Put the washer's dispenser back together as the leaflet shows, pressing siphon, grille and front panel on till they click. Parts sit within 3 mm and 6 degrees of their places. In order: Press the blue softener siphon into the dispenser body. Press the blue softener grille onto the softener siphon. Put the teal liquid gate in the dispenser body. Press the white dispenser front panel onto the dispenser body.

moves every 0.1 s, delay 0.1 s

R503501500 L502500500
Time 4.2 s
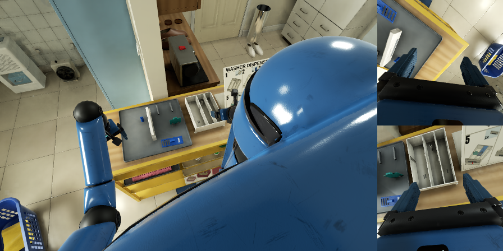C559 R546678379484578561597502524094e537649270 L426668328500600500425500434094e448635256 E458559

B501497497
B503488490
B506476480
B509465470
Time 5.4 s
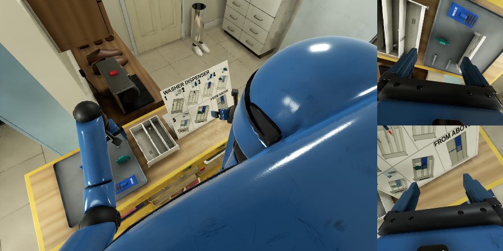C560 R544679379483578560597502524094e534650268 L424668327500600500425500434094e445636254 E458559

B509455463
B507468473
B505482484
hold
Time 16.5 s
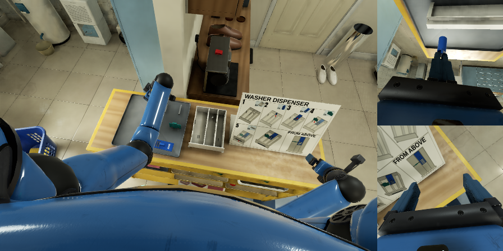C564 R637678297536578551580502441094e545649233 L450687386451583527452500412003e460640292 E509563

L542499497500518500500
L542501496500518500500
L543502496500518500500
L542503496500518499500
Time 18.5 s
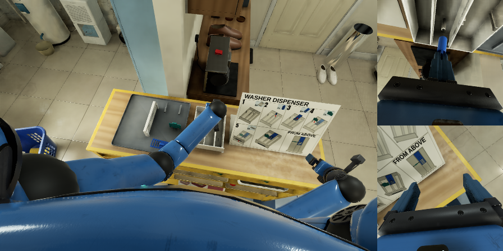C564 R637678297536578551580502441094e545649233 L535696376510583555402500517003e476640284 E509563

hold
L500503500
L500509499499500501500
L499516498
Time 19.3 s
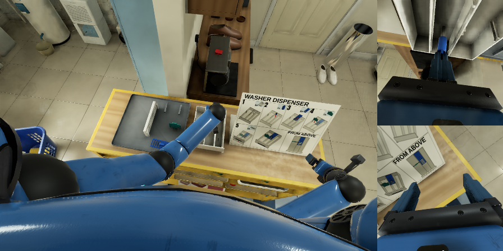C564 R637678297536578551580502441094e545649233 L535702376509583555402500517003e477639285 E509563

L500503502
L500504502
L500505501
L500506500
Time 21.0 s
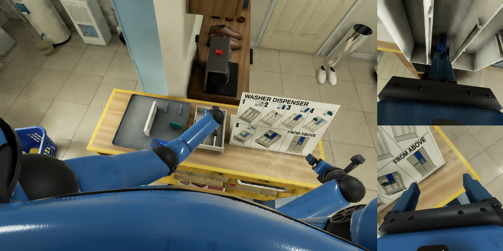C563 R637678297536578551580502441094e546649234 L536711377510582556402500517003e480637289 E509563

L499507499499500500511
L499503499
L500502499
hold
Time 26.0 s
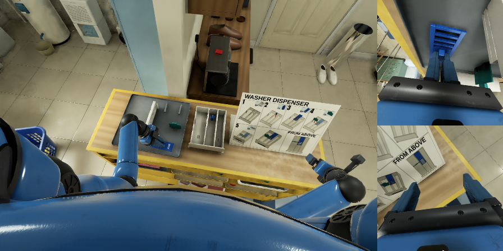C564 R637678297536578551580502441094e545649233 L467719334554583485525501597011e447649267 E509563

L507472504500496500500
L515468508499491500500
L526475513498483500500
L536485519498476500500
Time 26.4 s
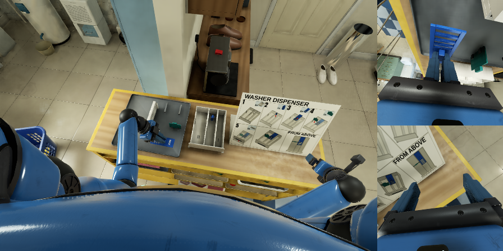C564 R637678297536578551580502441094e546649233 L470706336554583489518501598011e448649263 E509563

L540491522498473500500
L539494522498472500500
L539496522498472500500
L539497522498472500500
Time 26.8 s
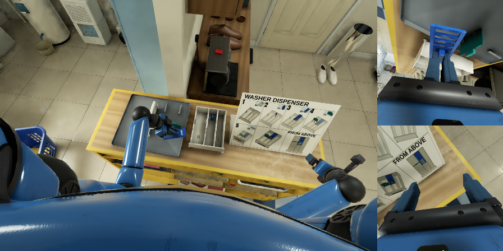C564 R637678297536578551580502441094e545649233 L487701344554584508479505598011e449649260 E509563

L539498522498472500500
L538499522498473499500
L538499522498473499500
L538499522498472499500
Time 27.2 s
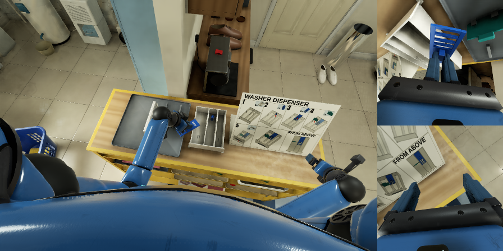C564 R637678297536578551580502441094e545649233 L506699355545585528437508577011e453649265 E509563

L538500521498472499500
L538501521498473499500
L537501521498473499500
L535503519498474498500
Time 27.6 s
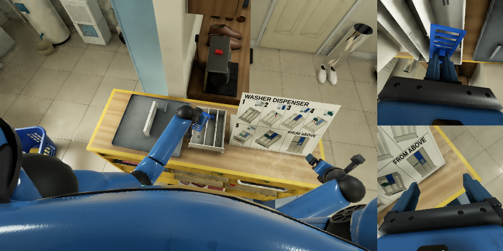C564 R637678297536578551580502441094e545649233 L521699363533585540413511549011e460647272 E509563

L529508515499479498500
L520511510499485499500
L509508504499492499500
hold
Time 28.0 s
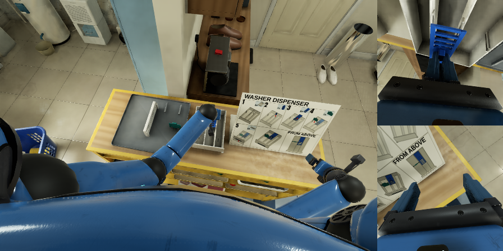C564 R637678297536578551580502441094e545649232 L533702370521586547403513518011e471642281 E509563

L499501500
hold
L500502500
L500505500
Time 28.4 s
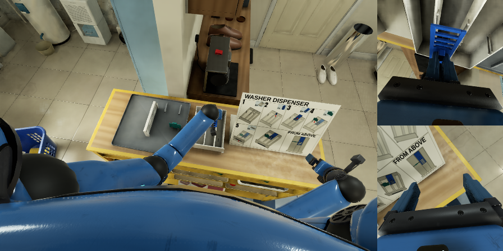C564 R637678297536578551580502441094e546649233 L534702370520586547402514516011e472642282 E509563

L500507501
L500506501501499500500
L499504501
L498503502500500500500
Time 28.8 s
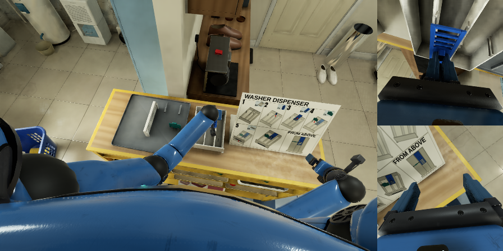C564 R637678297536578551580502441094e545649233 L534704370520586548402514516011e472642282 E509563

L497502504500500501500
L499502503501500505500
L501503501502501509500
L502504499504501509500
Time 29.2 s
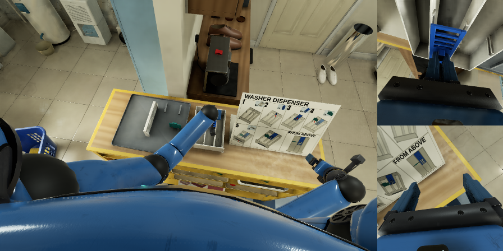C564 R637678297536578551580502441094e546649233 L534705372516586549402509516011e474641283 E509563

L501504499505500506500
L500504499504500503500
L500503499504500501500
L500504499
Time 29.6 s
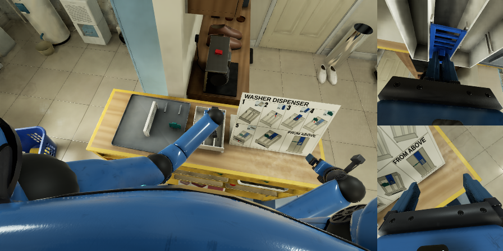C564 R637678297536578551580502441094e545649233 L534706371509584554401500517011e475641282 E509563

L501506499
L501508499
L500511499
L500514499
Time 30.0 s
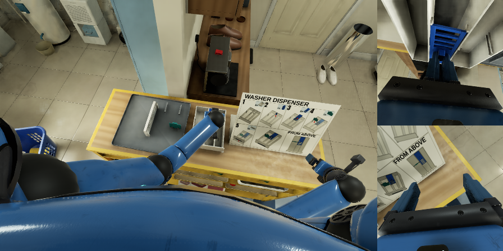C564 R637678297536578551580502441094e546649233 L534707372509582556401500517011e476641283 E509563

L500516499
hold
hold
hold
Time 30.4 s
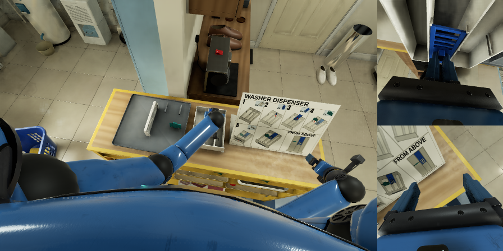C563 R638678297536578551580502441094e546649234 L535707372509582556401500517011e477641284 E509563

L500509499498500500513
L500503499
L500502499
hold
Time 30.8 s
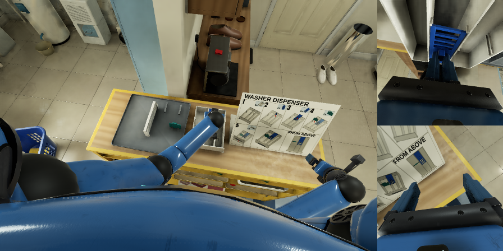C564 R637678297536578551580502441094e545649232 L534707371509582556401500517015e475641282 E509563

hold
hold
hold
hold
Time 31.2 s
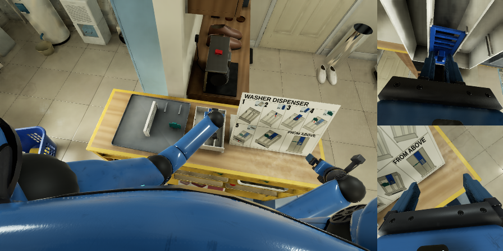C564 R637678297536578551580502441094e546649233 L534707371509583555401500517024e475641282 E509563

hold
L501492501
L499482501
L487481507500501498500
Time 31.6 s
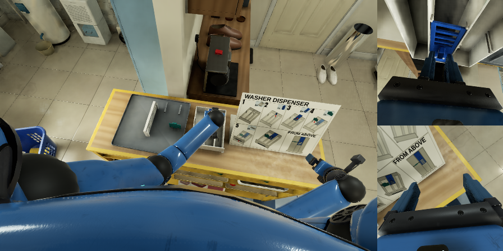C564 R637678297536578551580502441094e545649232 L534704371509583555401500517024e475641282 E509563

L473486513500502497520
L461492513501502497500
L454497509501501498500
L451500500501500500500
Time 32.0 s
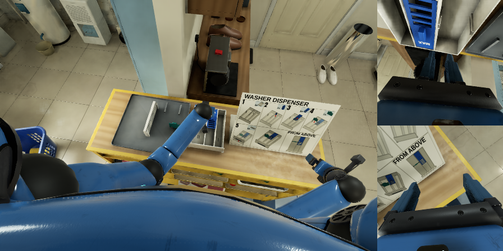C564 R637678297536578551580502441094e545649233 L518698376514582555402504519038e465645278 E509563

L451501491502500501500
L453501483502500502500
L455502477502500502500
L456503474502499502500
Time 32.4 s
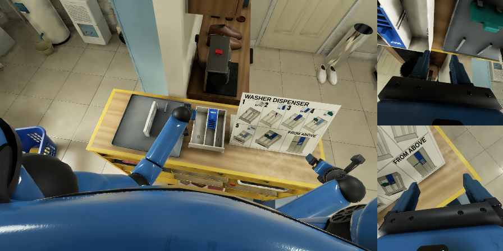C564 R637678297536578551580502441094e545649233 L497698369513581557402502520044e454649264 E509563

L459505473502499501500
L469510478
L479514485501500501500
L490510493
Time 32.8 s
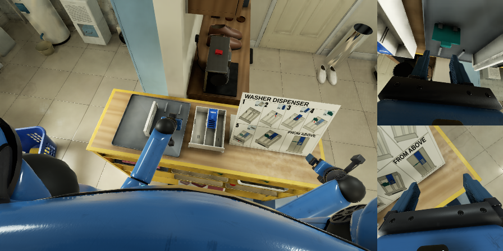C564 R637678297536578551580502441094e546649233 L484701361512580559402501519044e449649253 E509563

hold
L500502500
hold
L500503500
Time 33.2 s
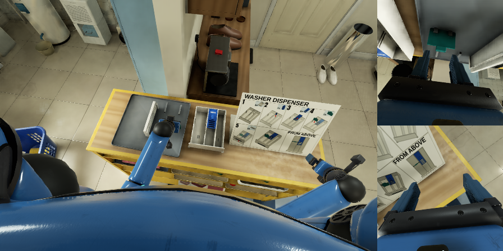C564 R637678297536578551580502441094e545649233 L482702359512580559402500519044e447649250 E509563

L501507504
L502512508
L502512508
L501510507
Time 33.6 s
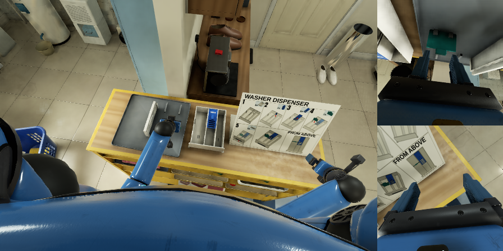C564 R637678297536578551580502441094e545649233 L483706362511580559402500519044e449649253 E509563

L500506504
hold
hold
L500501499500500499460
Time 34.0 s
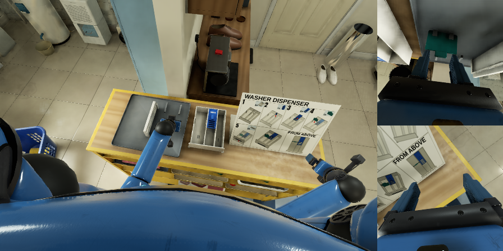C564 R637678297536578551580502441094e545649233 L482707363511580559402500519044e449649254 E509563

L501501500500500499460
L500501501500500500460
hold
L500502500500500500468
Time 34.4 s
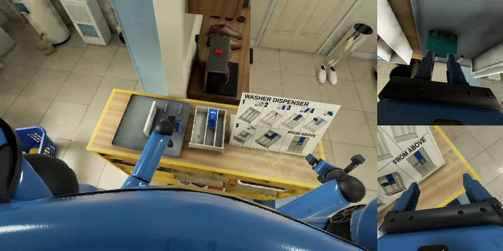C564 R637678297536578551580502441094e545649233 L482707363512580559402500519023e449649254 E509563

hold
hold
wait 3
L500491500
L501480500
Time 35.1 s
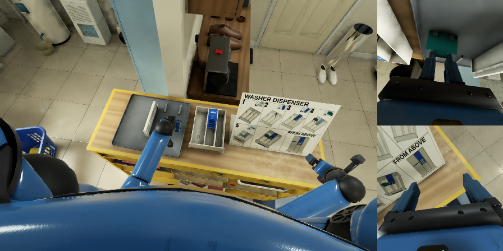C564 R637678297536578551580502441094e545649233 L482707363512580559402501519023e449649253 E509563

L506473501
L513471502
L526476505
L537484507500499500500
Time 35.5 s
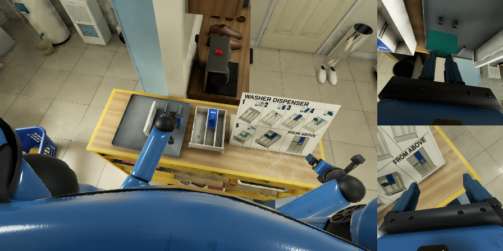C564 R637678297536578551580502441094e546649233 L485696363512580559402500519023e449649254 E509563

L541490508
L542493508500499500500
L543495508
L541496507500499500500
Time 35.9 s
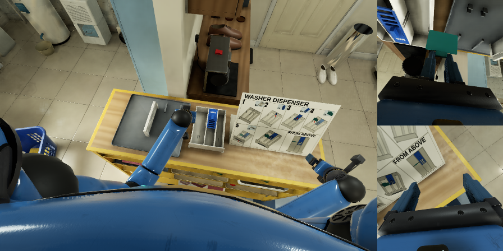C564 R637678297536578551580502441094e545649233 L503690366511580559402500518023e454649263 E509563

L532502505
L523507504
L512506502
hold
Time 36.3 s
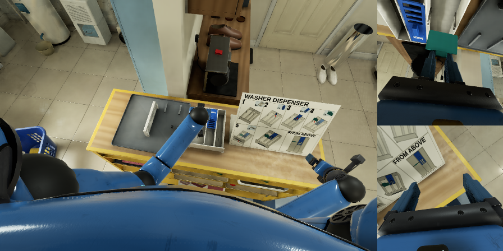C564 R637678297536578551580502441094e545649233 L518691369510580559401500517023e462647271 E509563

hold
hold
hold
hold
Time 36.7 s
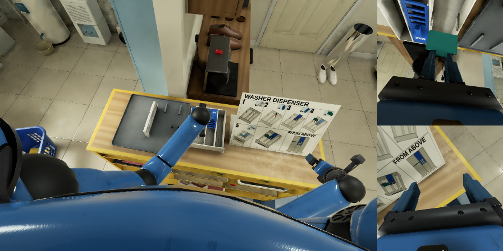C564 R637678297536578551580502441094e546649233 L518691369510580559401500517023e463647271 E509563

L499508499499500500500
L499513498498500500500
L500511500498500500500
L500507502
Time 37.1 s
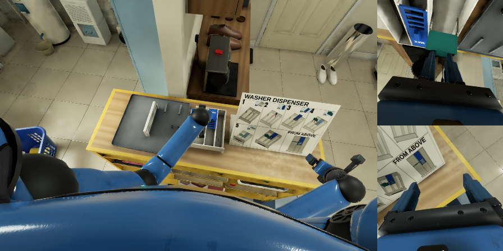C564 R637678297536578551580502441094e545649233 L518694368510581558401500517023e463647272 E509563

L500505503
L501504503
L500506501
L500507499
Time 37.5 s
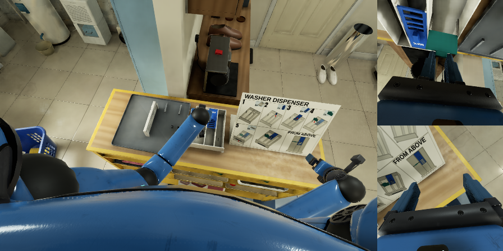C564 R637678297536578551580502441094e545649233 L518696369510581557401500517023e463646273 E509563

L500505499
hold
hold
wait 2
L500510499
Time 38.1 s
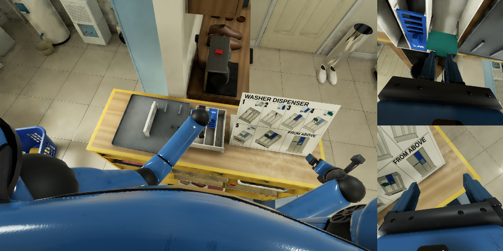C564 R637678297536578551580502441094e545649233 L518697369510581557401500517023e463646272 E509563

L500519499
L500520499
L500517500
L500515500
